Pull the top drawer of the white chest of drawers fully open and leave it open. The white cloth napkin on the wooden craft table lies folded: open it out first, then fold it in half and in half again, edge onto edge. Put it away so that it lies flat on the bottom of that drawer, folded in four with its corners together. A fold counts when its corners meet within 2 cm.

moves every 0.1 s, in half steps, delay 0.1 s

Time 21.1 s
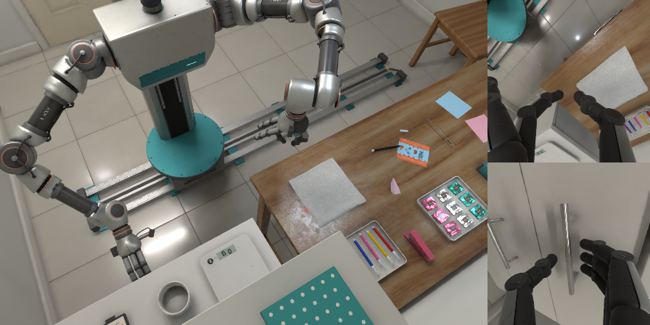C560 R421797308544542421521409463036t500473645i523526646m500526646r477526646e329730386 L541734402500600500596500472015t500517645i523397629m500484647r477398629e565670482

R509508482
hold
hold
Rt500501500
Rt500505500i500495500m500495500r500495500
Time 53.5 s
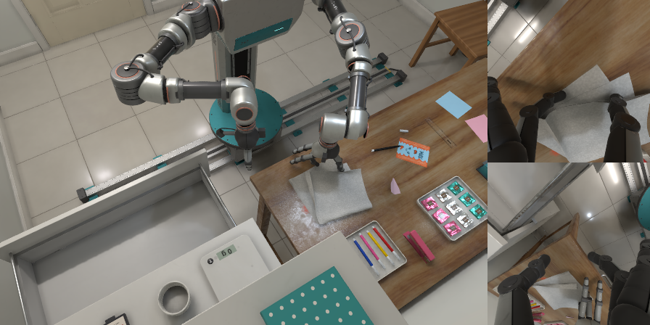C560 R509749396509598485502515599060t500461645i523602629m500538647r477601631e421693426 L575774403505600498596495473069t500576645i523397629m500489645r477398629e597702482

L471510534e519478507
L473510533e512478503
L476506529
L488488524
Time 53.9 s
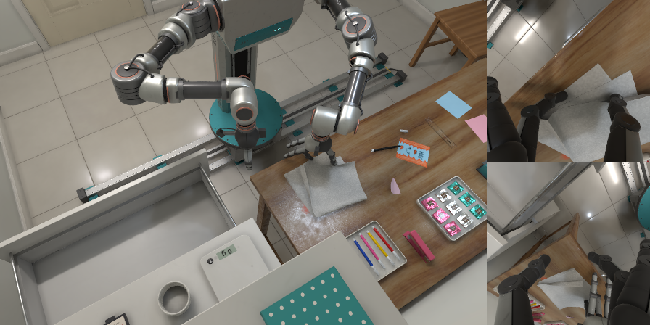C560 R509749396509598485502515599060t500461645i523602629m500538647r477601631e421693426 L570774410505600498596494473068t500576645i523397629m500491645r477398629e602697483

L503466521502502500500
L528450521502508500500
L550446523500514502500
L567452521500520502500
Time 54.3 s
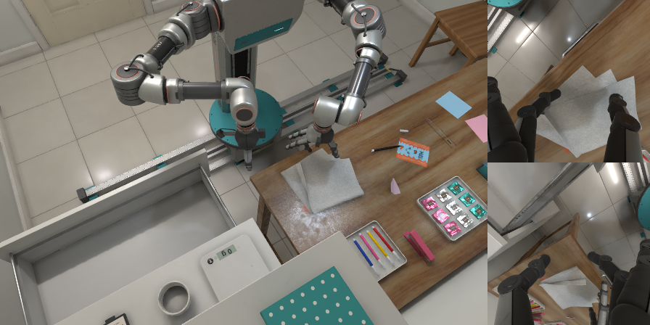C560 R509750396509598485502515599060t500461645i523602629m500538647r477601631e421693426 L573766415505600498595494469079t500576645i523397629m500479649r477398629e607690486

L576460517500524500500
L579468515500526500500
L579470515500526500500
L572472516502524500500
